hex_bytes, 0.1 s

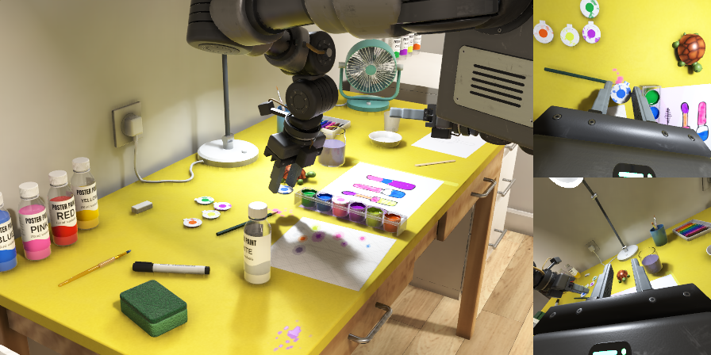R 287 423 1337, -88 7 47, 47 29 84, 33. L 38 525 1191, -23 94 26, 76 0 65, 35. Camera 591, 0 40 92, 100 -1 0

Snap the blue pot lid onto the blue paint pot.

800800800800800800B3E7648E47B27BF8028B6FFF
